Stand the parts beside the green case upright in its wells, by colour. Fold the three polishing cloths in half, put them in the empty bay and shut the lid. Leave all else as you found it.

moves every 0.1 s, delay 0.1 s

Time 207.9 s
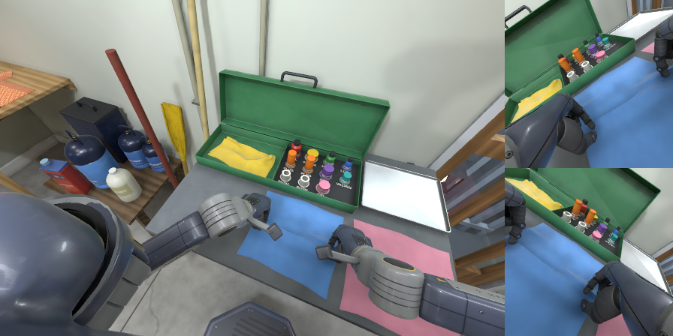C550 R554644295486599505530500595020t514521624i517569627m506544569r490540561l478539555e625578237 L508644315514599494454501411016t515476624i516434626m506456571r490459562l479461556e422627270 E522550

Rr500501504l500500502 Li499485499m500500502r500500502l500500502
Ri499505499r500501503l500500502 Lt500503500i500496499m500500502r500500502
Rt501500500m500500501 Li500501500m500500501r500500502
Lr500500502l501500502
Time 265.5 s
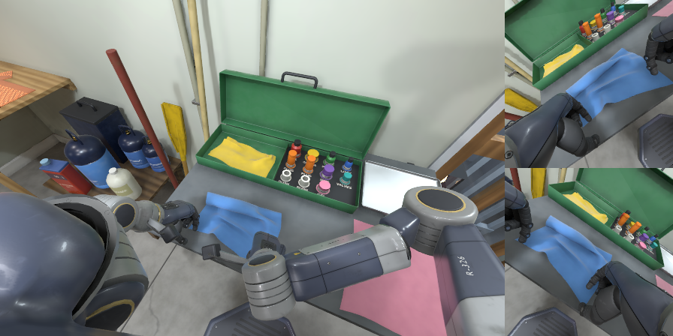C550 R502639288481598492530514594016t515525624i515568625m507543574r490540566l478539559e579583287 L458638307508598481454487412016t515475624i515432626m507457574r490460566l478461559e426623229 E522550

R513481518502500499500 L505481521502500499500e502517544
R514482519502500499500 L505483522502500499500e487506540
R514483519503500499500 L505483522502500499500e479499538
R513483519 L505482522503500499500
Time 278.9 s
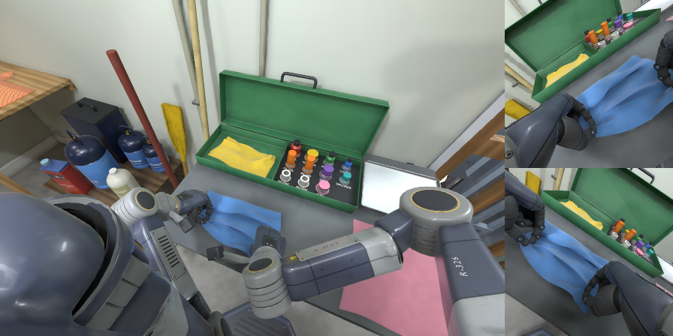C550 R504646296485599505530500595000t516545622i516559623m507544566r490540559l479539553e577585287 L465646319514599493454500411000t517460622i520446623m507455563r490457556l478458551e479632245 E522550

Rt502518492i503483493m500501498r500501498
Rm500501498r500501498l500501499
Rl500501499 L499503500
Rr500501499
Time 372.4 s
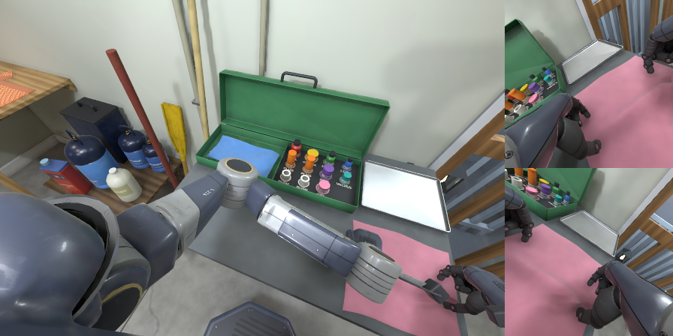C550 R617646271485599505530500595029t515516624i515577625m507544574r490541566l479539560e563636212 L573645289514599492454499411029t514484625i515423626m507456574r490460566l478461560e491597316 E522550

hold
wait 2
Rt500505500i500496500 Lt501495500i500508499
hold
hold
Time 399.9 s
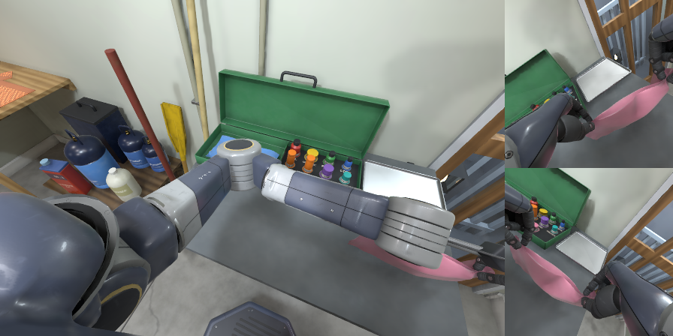C550 R614613274485599505530500595000t514537624i517552625m507544567r490542559l478541553e593623206 L572614293512599492454499411000t516450623i515436625m506455563r490457556l478458551e494585319 E522550

hold
hold
hold
hold
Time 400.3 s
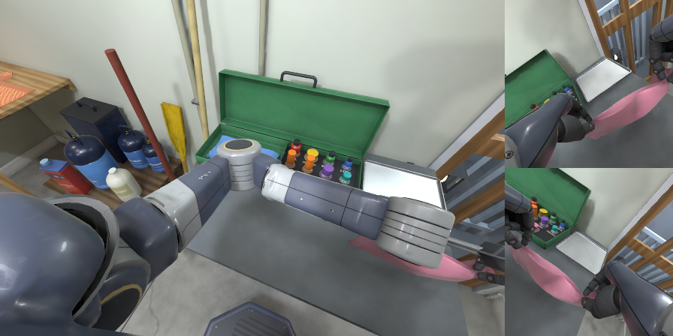C550 R614613274485599505530500595000t514537624i517552625m507544567r490542559l478541553e593623206 L572614293512599492454499411000t516450623i515436625m506455563r490457556l478458551e494585319 E522550

hold
hold
R496499501 L496499500
R493498502e503496496 L493498502
R488498505e504495494 L487498505
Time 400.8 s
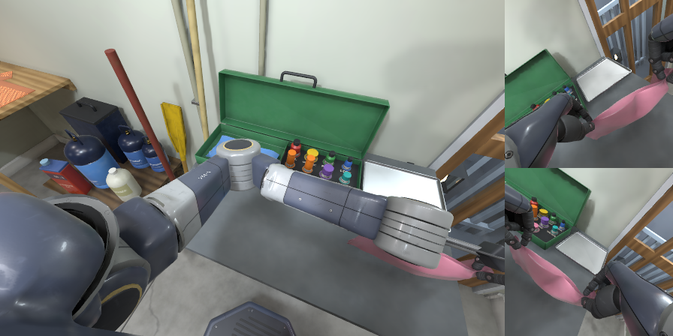C550 R613613275485599505530500595000t514537624i517552625m507544567r490542559l478541553e594623205 L570613293513599492454499411000t516450623i515436625m506455563r490457556l478458551e493585320 E522550

R482498507e503497499 L481498507
R475497510e503498502 L475498509
R471497513e506495501 L471497511
R469497513e507494504 L469496512
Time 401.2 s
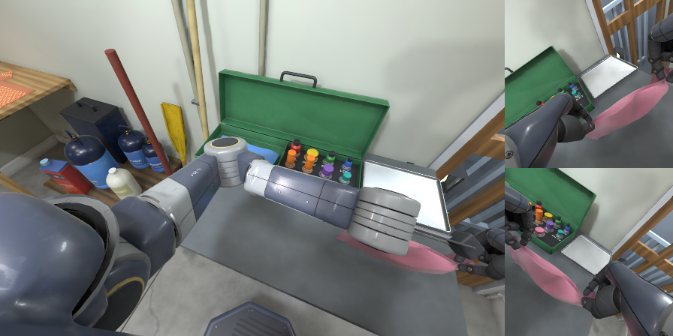C550 R603612280485599505530500595000t514537624i517552625m507544567r490542559l478541553e595622204 L561613297513599492454499411000t516450623i515436625m506455563r490457556l478458551e484587324 E522550

R469496513 L469496512
R470496513500500500500 L469497512500500500500
R470497513 L469497512
R469497513 L469497512e466503506
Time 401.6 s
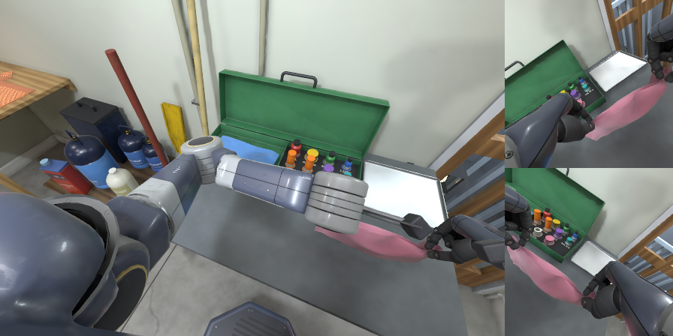C550 R590611286485599504530500595000t514537624i517552625m507544567r490542559l478541553e599621210 L547611303513599492454499411000t516450623i515436625m506455563r490457556l478458551e470590327 E522550

R469497513e515490516 L469497512e465502504
R469497513e520484516 L469496512500500500500e464503501
R470497513e516486523 L469496512e464504499
R469496513e513487528 L469497512e463504497
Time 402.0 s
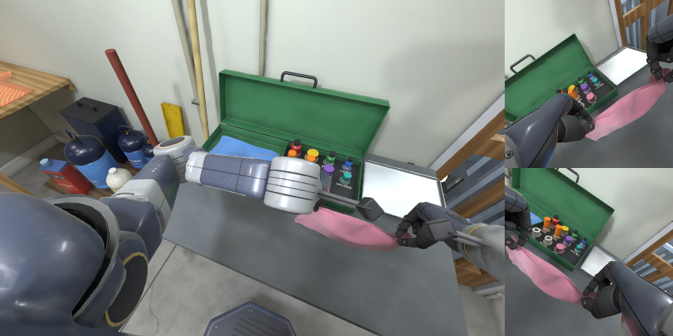C550 R577610292485599504530500595000t514537624i517552625m507544567r490542559l478541553e606615219 L534610309514599492454499411000t516450623i515436625m506455563r490457556l478458551e454591328 E522550

R469497513e516481529 L469497512e462504494
R470497513e512482532 L469497513e462504492
R470497513e509481535 L470498512e461505489
R469498513e508478536 L470498512e461506485
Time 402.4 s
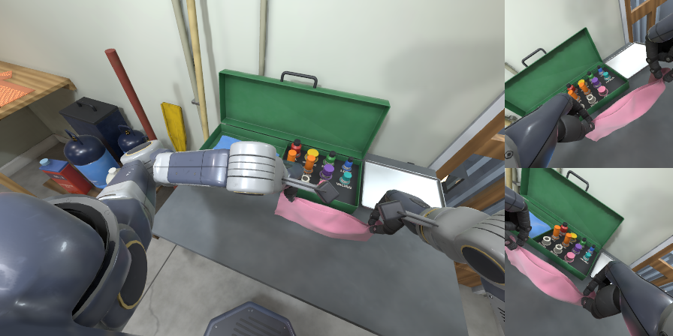C550 R564609298485599504530501595000t514537624i517552625m507544567r490542559l478541553e611607233 L521609315514599492454499411000t516450623i515436625m506455563r490457556l478458551e437593324 E522550

R470499513e501483537 L469498512e461506482
R470500513500499500500 L470499512e462506480
R471500514500499499500 L470500512
R471500514 L470500512501501500500
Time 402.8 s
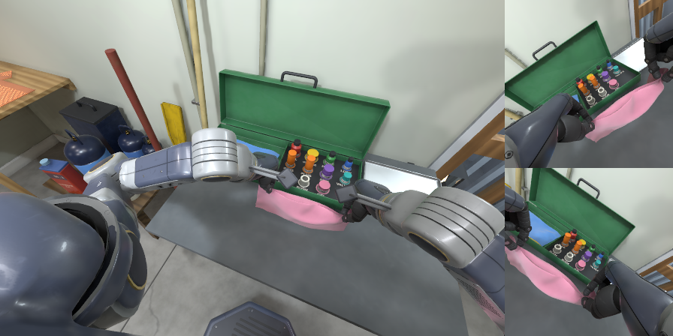C550 R551609305486599504529501596000t514537624i517552625m507544567r490542559l478541553e610601250 L507609321513599492454499411000t516450623i515436625m506455563r490457556l478458551e421596315 E522550

R470500513 L470500512
R470501513501499500500 L470500512500501501500
R471501513 L470501512e474504470
R471500513500499500500 L470501513e477503469
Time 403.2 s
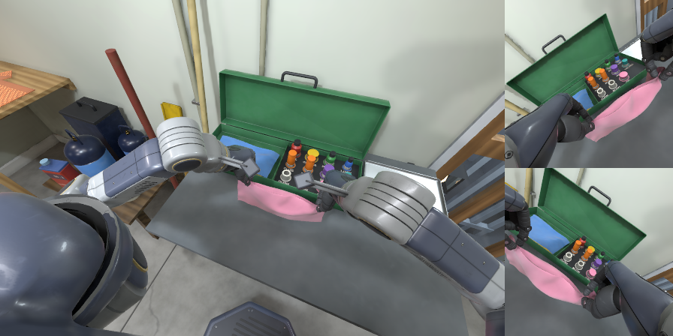C550 R537610311486599504528500596000t514537624i517552625m507544567r490542559l478541553e601599263 L494609326513599492452499412000t516450623i515436625m506455563r490457556l478458551e408600301 E522550

R471500513 L470500512e481504471
R471500514 L471500512501501500500e485505472
R471501514 L471500513e488504474
R472501514500499500500 L472501514500501501500e490503478
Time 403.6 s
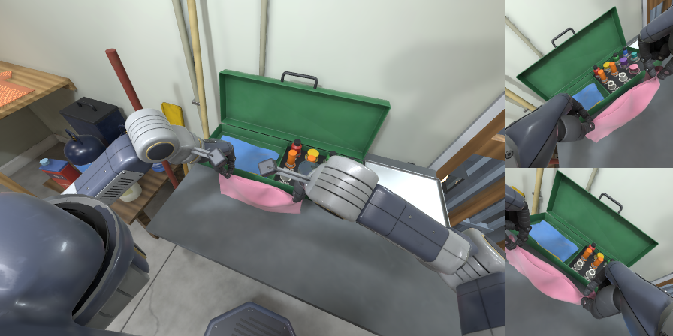C550 R524610318487599503528500596000t514537624i517552625m507544567r490542559l478541553e591595274 L481610333513599493451500413000t516450623i515436625m506455563r490457556l478458551e400602288 E522550

R474502516 L473502515e493502482
R476503518501499499500 L475503517e495501486
R477503519 L476503518501500501500e496500490
R479504520500499500500t502506499i501495499m500500499 L478504521501501501500e497500495
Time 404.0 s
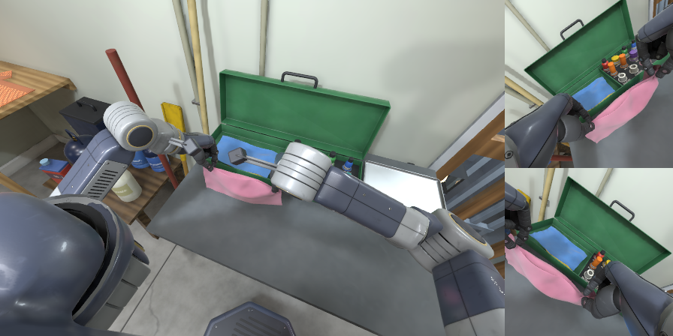C550 R513612326488599503526500596000t514537624i517552625m507544567r490542559l478541553e582592281 L469611341512599493451500413000t516450623i515436625m506455563r490457556l478458551e398602281 E522550

R481505522500499500500t502507498i501494498m500501498r500500499l500500499 L481505522e499499499
R485506524t502509498i501493498r500501498l500501499 L486506524501501501500e500497504
R490506525501499499500t502511497i501492497m500501498l500501498 L490506525
R497507526t502512496i501491496m500500498r499501498 L497506526
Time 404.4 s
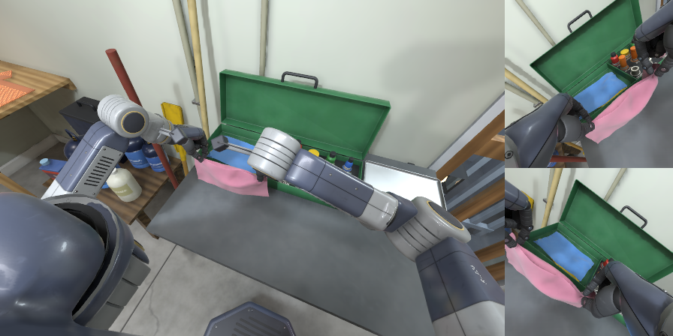C550 R506614337489599503525500597000t514537624i517552625m507545565r490543557l478541552e575590285 L462614352511599493449499414000t516450623i515436625m506455563r490457556l478458551e398601282 E522550

R503506528500499500500i502490496 L502506527501501501500
R507507528500499500500 L506507528
R509508528 L509508529501500501500
R509508529501499500500 L509508529501500501500
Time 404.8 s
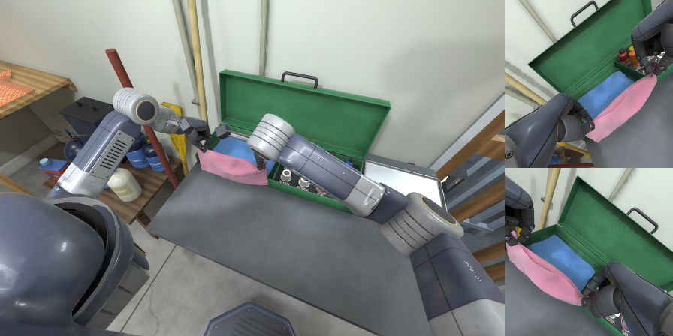C550 R508618350490599502524501597000t514537624i517552625m507545563r489543556l478542551e573589286 L464618365509599493448499414000t516450623i515436625m506455563r490457556l478458551e401600291 E522550

R509508529m500501499 L509508528e509493521
R509509527 L509509527501501500500e509493520
R509510527 L509510527
R510511528501499500500 L510510528
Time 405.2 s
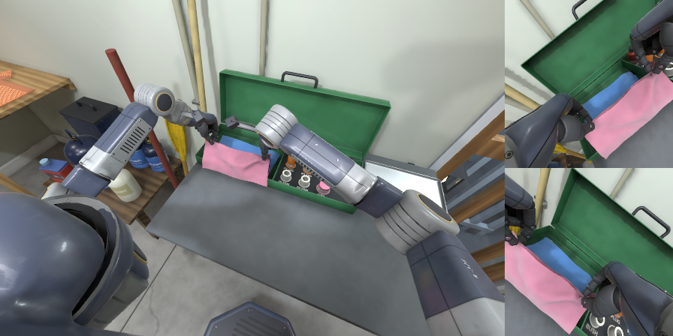C550 R512622364490599502523501597000t514537624i517552625m507546563r489543556l478542551e571588287 L468622378509599493447499415000t516450623i515436625m506455563r490457556l478458551e406597300 E522550

R510511527 L510511528501500500500
R509512526 L509512526
R508514525 L507514524
R506518522 L506518522
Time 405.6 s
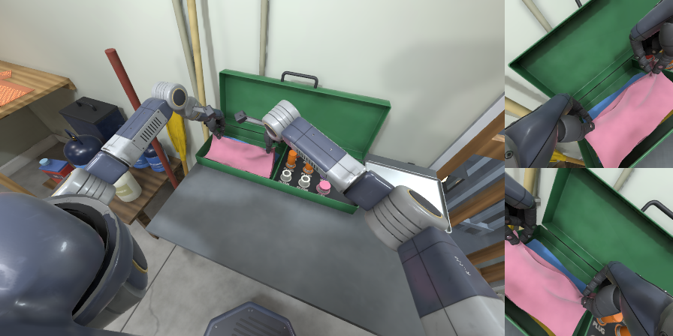C550 R516629376490599502522500598000t514537624i517551625m507546563r489543556l478542551e566587288 L471628391509599493447499415000t516450623i515436625m506455563r490457556l478458551e413596308 E522550

R505520519 L505520520501500500500
R504519515 L504519515e512499510
R503516511 L503515511
R502510506 L502510507
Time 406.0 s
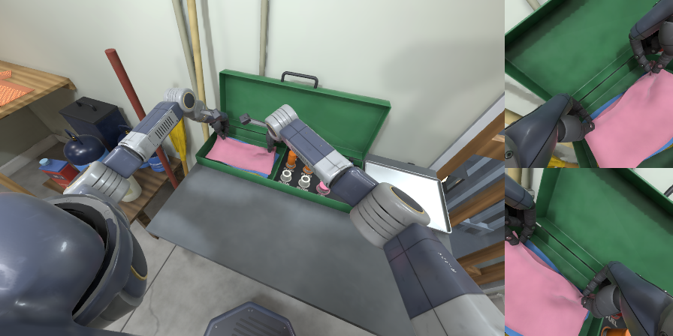C550 R517637384490599502522500598000t514537624i517551625m507546563r489543556l478542551e559586289 L473637398509599494447499415000t516450623i515436625m506455563r490457556l478458551e418597312 E522550

R501505502t502510497i501492497 L501506503
R501502500t502509498i501493498
Rt502505499i500496499m500499501
Rm500499502r500499501l501499501
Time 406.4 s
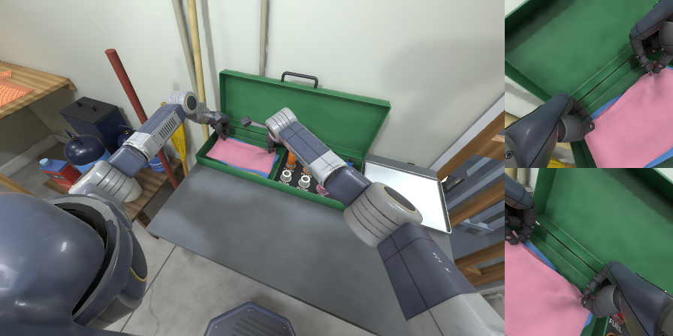C550 R518639385490599502522500598000t514537625i517551625m507545563r489543556l478542551e557586289 L473639400509599494447500415000t516450623i515436625m506455563r490457556l478458551e419597312 E522550

Rt501507498m500499503r500499502l501499502
Rt502507498
Rm500500502r500500502 L501499499
hold
hold
